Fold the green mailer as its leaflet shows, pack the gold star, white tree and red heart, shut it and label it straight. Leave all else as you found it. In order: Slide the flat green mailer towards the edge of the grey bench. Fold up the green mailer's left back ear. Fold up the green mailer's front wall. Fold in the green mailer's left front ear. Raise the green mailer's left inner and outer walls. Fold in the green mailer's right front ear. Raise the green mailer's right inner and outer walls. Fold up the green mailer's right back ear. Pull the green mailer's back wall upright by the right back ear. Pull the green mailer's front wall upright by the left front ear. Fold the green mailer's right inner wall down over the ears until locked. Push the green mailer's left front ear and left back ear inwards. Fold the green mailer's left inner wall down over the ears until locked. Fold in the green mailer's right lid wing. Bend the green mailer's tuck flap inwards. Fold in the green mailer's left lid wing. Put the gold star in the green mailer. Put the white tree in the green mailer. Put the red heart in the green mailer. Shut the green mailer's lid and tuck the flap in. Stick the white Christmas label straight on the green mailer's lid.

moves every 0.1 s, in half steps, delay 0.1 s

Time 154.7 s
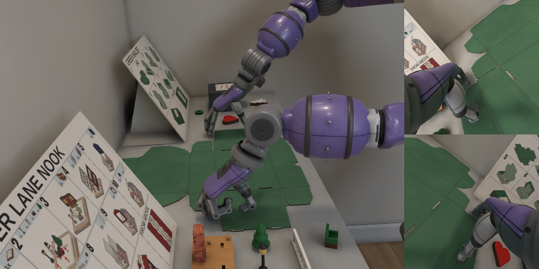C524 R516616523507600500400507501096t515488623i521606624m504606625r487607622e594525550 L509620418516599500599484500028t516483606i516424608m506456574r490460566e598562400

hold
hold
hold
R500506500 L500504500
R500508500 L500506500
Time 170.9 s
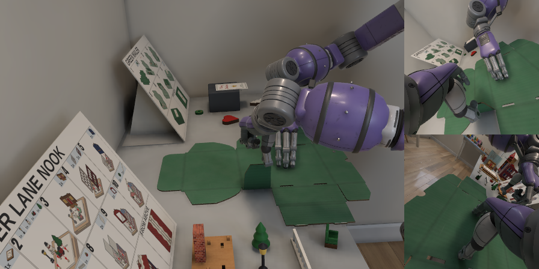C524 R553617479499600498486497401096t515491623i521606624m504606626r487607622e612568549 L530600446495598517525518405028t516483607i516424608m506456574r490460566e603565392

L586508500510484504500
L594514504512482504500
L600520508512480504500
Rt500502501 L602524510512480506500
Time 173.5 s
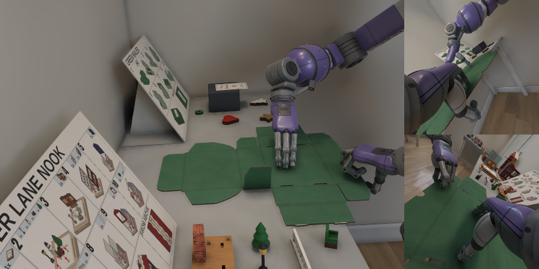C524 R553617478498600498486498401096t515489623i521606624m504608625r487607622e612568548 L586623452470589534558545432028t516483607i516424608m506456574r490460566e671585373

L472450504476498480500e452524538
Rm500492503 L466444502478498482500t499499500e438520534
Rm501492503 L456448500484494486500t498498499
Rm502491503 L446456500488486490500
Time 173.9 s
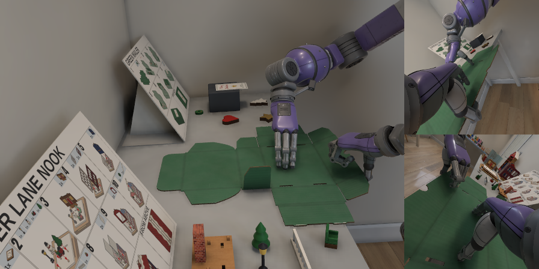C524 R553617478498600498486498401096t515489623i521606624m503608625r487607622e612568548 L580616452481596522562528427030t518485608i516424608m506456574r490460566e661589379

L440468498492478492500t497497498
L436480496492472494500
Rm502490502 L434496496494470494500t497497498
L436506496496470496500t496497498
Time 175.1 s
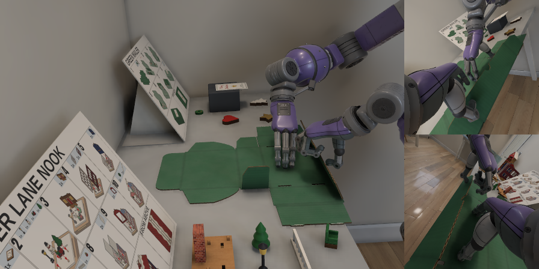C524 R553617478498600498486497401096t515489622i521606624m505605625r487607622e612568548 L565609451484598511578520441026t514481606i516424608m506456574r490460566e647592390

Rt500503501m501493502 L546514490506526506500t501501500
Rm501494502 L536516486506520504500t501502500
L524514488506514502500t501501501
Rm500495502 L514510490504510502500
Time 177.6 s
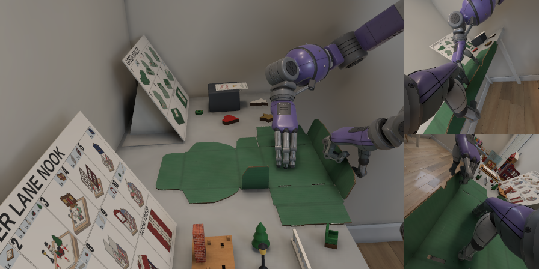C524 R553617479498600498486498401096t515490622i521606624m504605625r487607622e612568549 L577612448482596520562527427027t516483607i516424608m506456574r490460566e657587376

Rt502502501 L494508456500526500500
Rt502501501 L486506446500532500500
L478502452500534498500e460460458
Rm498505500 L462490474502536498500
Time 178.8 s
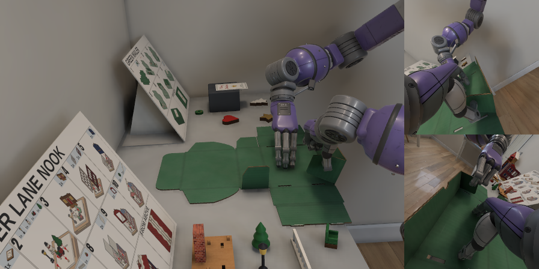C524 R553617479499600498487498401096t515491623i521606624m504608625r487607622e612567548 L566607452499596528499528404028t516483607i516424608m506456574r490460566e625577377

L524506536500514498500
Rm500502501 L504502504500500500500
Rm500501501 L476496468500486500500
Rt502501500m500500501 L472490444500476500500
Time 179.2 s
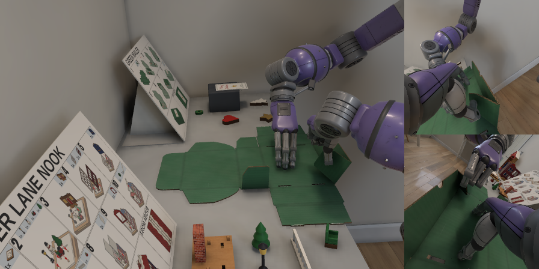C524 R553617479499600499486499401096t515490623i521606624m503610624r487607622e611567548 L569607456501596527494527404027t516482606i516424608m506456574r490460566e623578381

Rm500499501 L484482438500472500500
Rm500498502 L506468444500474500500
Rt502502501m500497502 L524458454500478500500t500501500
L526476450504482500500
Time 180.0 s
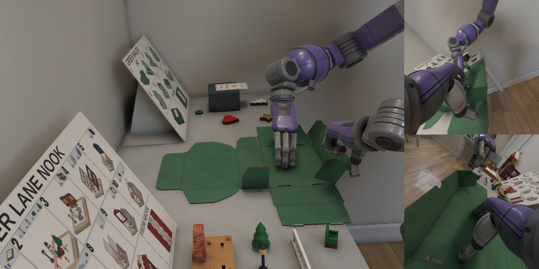C524 R553617479498600498486498401096t516489623i521606624m503609625r487607622e612567548 L572602433491594532523534409027t516482606i516424608m506456574r490460566e642574363

L504538446510480504500
Rm501494502 L502542446510480504500
L502546444510480504500
Rm501493502 L498548452510484502500
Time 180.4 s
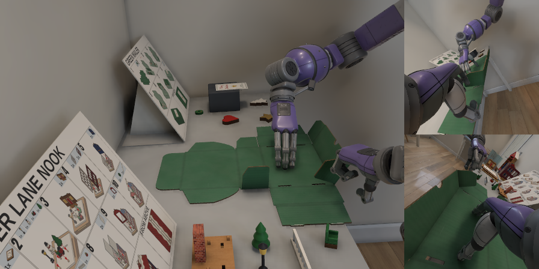C524 R553617478498600498486498401096t516489623i521606624m504609625r487607622e612568548 L573610422483591537535541416027t516482606i516424608m506456574r490460566e654574359

L496550464508486502500
Rm501492502 L492552482
L488552494
Rt501503500m501492502 L470534500
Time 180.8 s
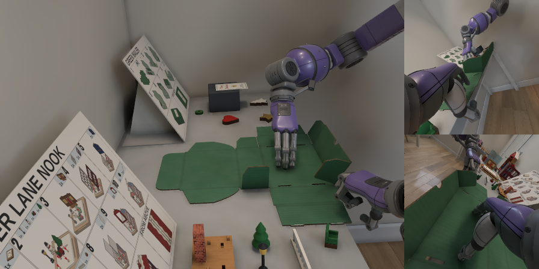C524 R553617478498600498486498401096t516489623i521606624m504609625r487607622e612568548 L572620415479589540541546421027t516483606i516424608m506456574r490460566e660577362

Rm501491502 L456512502
L464500502
Rm501490503
Rm501489503
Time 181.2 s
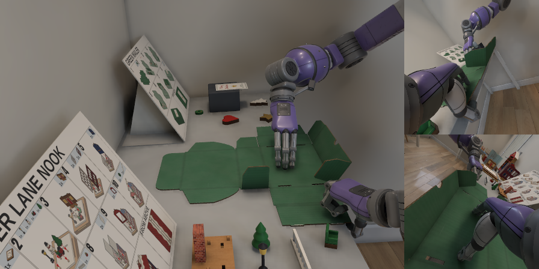C524 R553617478498600498486498401096t516489622i521606624m504609625r487607622e612567548 L565623416479589540541545421027t516483606i516424608m506456574r490460566e654580366

hold
hold
Rm501488502
L498492500498500498500
Rm501487502 L498472500494500496500
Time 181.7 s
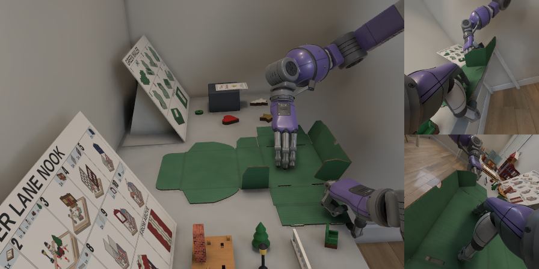C524 R553617478498600498486498401096t516489622i521606624m504608625r487607622e612568548 L565623416479589540541545421027t516483606i516424608m506456574r490460566e654580366

L496454504490500496500
Rt500503501 L490444512490500496500
Rm501487502 L488440520492504494500
Rm501487502 L490438526492510494500
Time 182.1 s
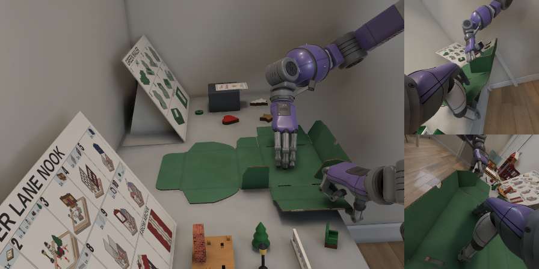C524 R553617478498600498486497401096t516488622i521606624m504608625r487607622e612568548 L564614417482592534542539418028t516483606i516424608m506456574r490460566e652576362

Rm501487502 L496440532490516496500
Rt500504501 L498442536490520496500
Rm501487503 L500448542490522496500
Rm502486503 L502454548492520496500
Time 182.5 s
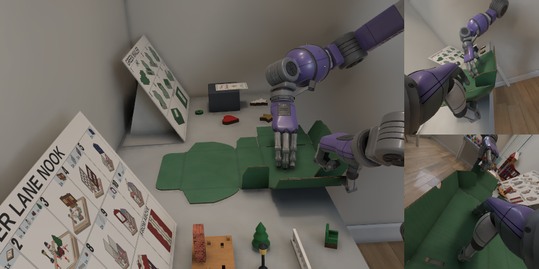C524 R553617478498600498486497401096t515488622i521606624m503607625r487607622e612568548 L564601423489595529533531411028t516483606i516424608m506456574r490460566e643571360

L502458554492516498500
L502464556492514498500
L502470560492514498500t501500500
L502476564494512498500
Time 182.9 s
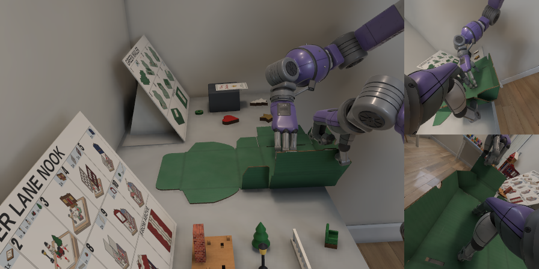C524 R553617478498600497486497401096t515489622i521606624m504608625r487607622e612568548 L565593434493597524522525406028t516483606i516424608m506456574r490460566e633570363

Rm502485502 L502484564494510498500
L502490564494508498500
L502498568494508498500
L502508566494506500500t500499500
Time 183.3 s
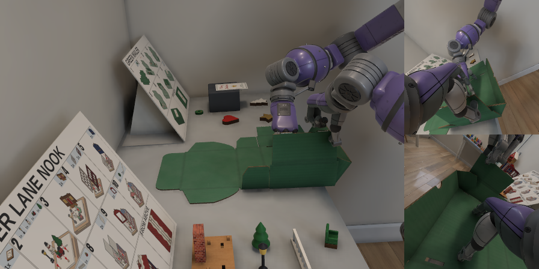C524 R553617478498600497486497401096t516488622i521606624m504607625r487607622e612568548 L566590448496598520516521403028t517483607i516424608m506456574r490460566e624571370

Rm502485502 L502516562494506500500t499499500
L502526556
Rm502484502 L500534548
L500538540500500500500
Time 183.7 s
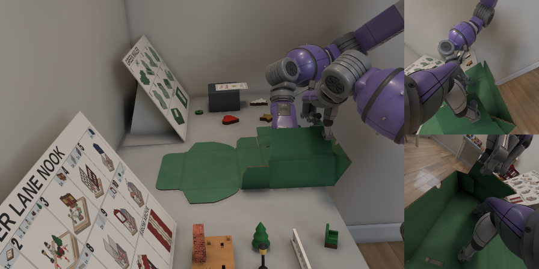C524 R553617478498600497486497401096t516488622i521606624m504607625r487607622e612568548 L566594460497599517513517402027t516482607i516424608m506456574r490460566e618573379

Rm501485502 L500528524
Rt499504500 L498494490t500501500
Rm501488502 L496462458500500500500
Rm501489502 L494450440
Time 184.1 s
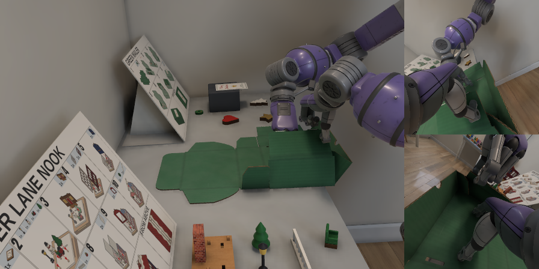C524 R553617478498600497486497401096t515489622i521606624m504604625r487607622e612568548 L566595461497599517513517402027t516482606i516424608m506456574r490460566e618575382

R506516506 L492452436498500498500
R504502508m501490502 L490452436496500498500
R504486516t500502501 L490450444494500500500
R506468532t500498501m501493502 L496450466
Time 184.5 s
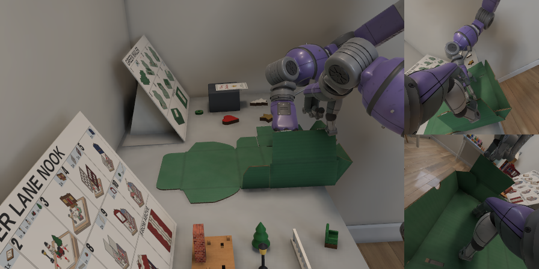C524 R553617479499600498486498401096t515492622i521606624m505599626r487607622e612567549 L565585448497599515513515402028t516483607i516424608m506456574r490460566e618569374

R508456544t500496501m500504500 L500454488
R508458546m499510498 L500468498
R506468538m499510498 L498482500
R504478526 L498492500
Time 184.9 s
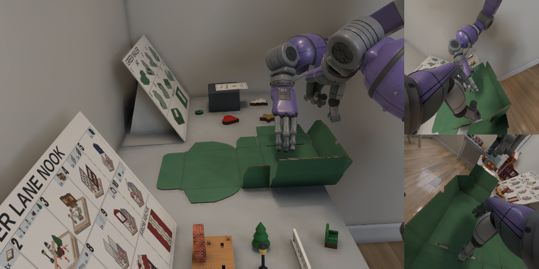C524 R554608488500600500486500401096t515488623i521606624m505602626r487607622e613564555 L565577445497599513513514402028t516483607i516424608m506456574r490460566e616564371

R504488514t500499500
R502494508
hold
hold
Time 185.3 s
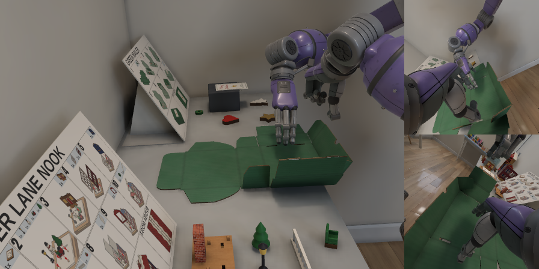C524 R555606490500600500486500401096t515487623i521606624m504606626r487607622e615562558 L565576445497599513513514402028t516483607i516424608m506456574r490460566e615564371

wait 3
L502500500
hold
L502500500
hold
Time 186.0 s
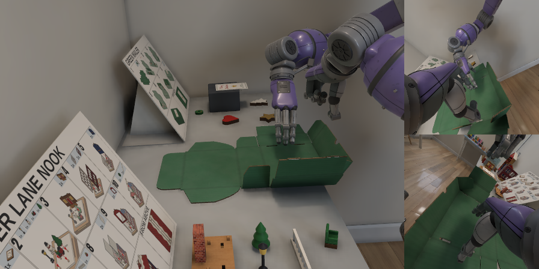C524 R555606490500600500486500401096t515487623i521606624m504606626r487607622e614562558 L565576445497599513513514402028t516483607i516424608m506456574r490460566e615564371

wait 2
Lt501501503i500498504m500500503
Lt503507511i501490513m499497518
Lt501516516i502479516m499484538
Lt497524513i504478511m500452545
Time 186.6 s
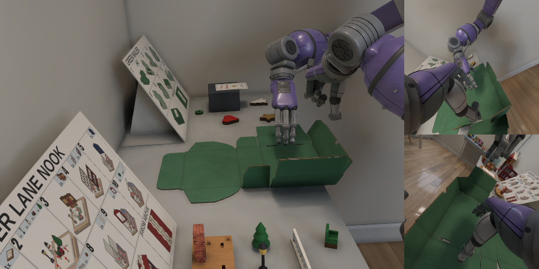C524 R555606490500600500486500401096t515487623i521606624m504606626r487607622e614562558 L565576445497599513513514402036t518487614i516416618m505456586r490460566e616564371

Lt500521506i506486504m501442531
Lt499513500i505493500m501460511
Lt499505499i504496499m501479500
hold
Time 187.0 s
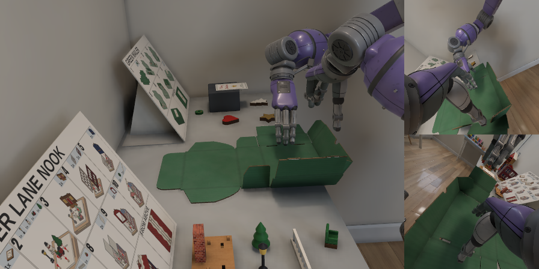C524 R555606490500600500486500401096t515487623i521606624m504606626r487607622e614562558 L565576445497599513513514402096t517511623i523396625m506400626r490460566e616564371

hold
hold
Ri499500500m500497500
Ri498500500m499479496r500484501
Ri496500500m500452481r500456492
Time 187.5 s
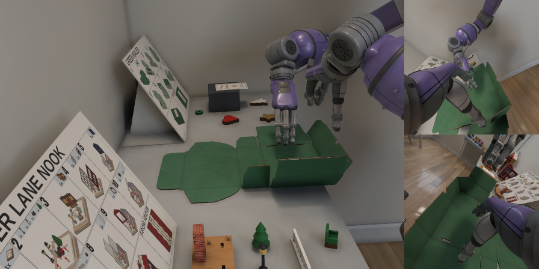C524 R555606490500600500486500401096t515488623i521606624m504605625r487607622e614562558 L565576445497599513513514402096t515512623i524396625m506394625r490460566e616564371

Ri495500500m502446458r502438465
Rm503463456r503453448
Rr502479458
hold
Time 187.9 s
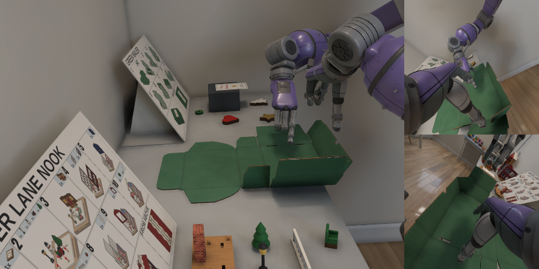C524 R555606490500600500486500401073t515488623i516605624m506547587r489543589e614562558 L565576445497599513513514402096t515512623i524396625m506394625r490460566e616564371

Rm500499496r500499494
Rr500501496
hold
Rm500500499
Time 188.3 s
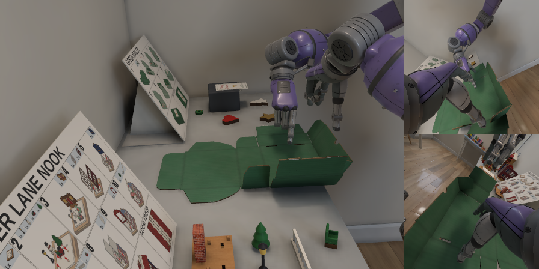C524 R555606490500600500486500401071t515488623i515604624m506543575r490539568e614562558 L565576445497599513513514402096t515512623i524396625m506394625r490460566e616564371

Rt500502501i500498501 L500502502t500499500i500502500m500503500
R516498508498504500500t500507501i500493501 L492528514498500498500t500493501i500507500m500508500
R536496516496508502500t500512501i500488501e536494540 L482558532494500498500t500488501i500511500m500513500
R548496524494510502500t500514501i500487497 L476576542492500500500t500485501m500513500
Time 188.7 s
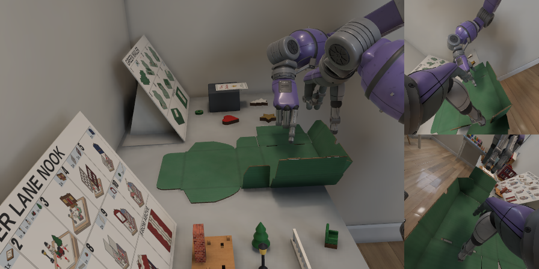C524 R557606491500600499484499401065t515491624i515598626m506543574r490540566e616562559 L564580447498599512513513402092t515508624i524402626m506400625r490460566e615565372

R552494524492512502500i499489492 L474578544492500500500t500488500i500509499m500511500
R552492522490514504500i500489484 L476576540492500500500t500489500i500504500m500505500r500500499
R552492520490516504500t500501497i501490485 L476572540492500500500t500497500m500501500r501500500
R552492518488516504500t500505493i500497493 L476574540492498500500i500502500m500502500r501500500
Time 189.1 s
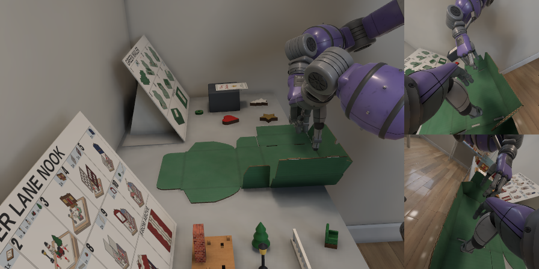C524 R568604496496600494476493403043t515504625i515581613m506543574r490540566e627560569 L559596455499600507513507401065t515492624i524412625m506412625r490460566e613569381

R554492518488518504500t501510485i501497497 L476576542492498500500i500502500r500500501
R552494518486520504500t501511484 L478570536492500500500r499500500
R552498520484522504500t500508493i500498499 L482560530494500502500
R550510520484526504500t499508501i501491497m500500498r500500498 L488548518496500502500
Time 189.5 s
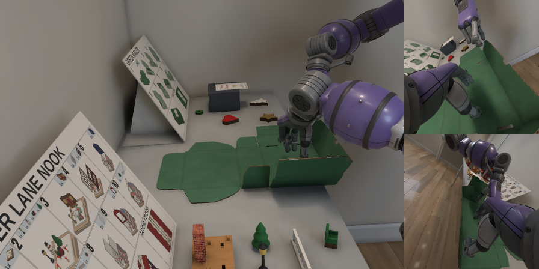C524 R578603499492599485463483409030t516515609i516576608m506543574r490540566e640555579 L554611463500600501513501401065t515493624i524413625m506413625r490460566e610572391

R546520520484526504500t500500498i499500500m500501500r500500499 L498538508
R526528514486518504500t500501498i501497499m500500499 L500524500
R500532510492510504500t500498496i499505501m500500501r500500501 L502518498
R484536504t500499498 L504522496m500499501
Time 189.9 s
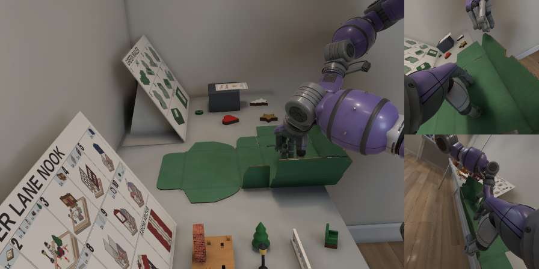C524 R586607502486596477450473418025t516518608i517573607m506544573r490540565e652547585 L553617465499600500513500401064t515493624i524414625m506414625r490460566e610574394

R478532500 L506526494
R476532502
R474528502 L506528494i500499500
R482518500 Lm500498501
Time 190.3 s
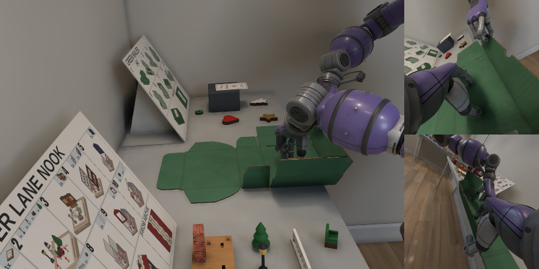C524 R582614503485596476449472418028t516517607i516577607m506544574r490540566e651552583 L553617465498600500513500401064t515493624i523414625m506414625r490460566e610574394

hold
R496502500
Li500498501m501498501
Li501498501
R484490504500490498500 Lt500499501m501497501
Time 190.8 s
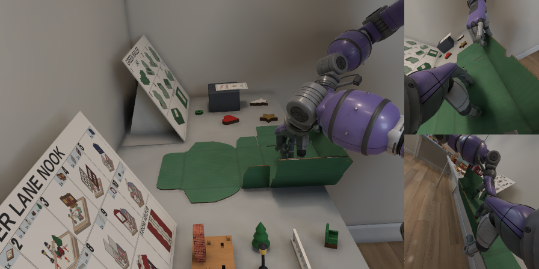C524 R580615503485596477450472418028t516517607i516577607m506544574r490540566e650555581 L553617465498600500513501401064t515493624i523414625m506414625r490460566e610574394

R466478506500476498500
R452468498500466500500
R454468484500464500500
R460470470500464500500
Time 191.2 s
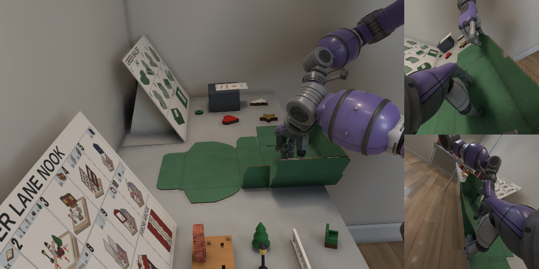C524 R574611503490596475464473411028t516517607i516577607m506544574r490540566e645556579 L553617465498600500513501401064t515493625i524414626m507413625r490460566e610574394

R470474458500466500500 Lt500499500i500499500m500501500
R484482450500466500500e442516464 Lt500493500i500502500m500504500r500500498
R496488446500466500500t500501499 Lt501487499i500505500m500507499r500500497
R508496448500472500500 Lt501486499
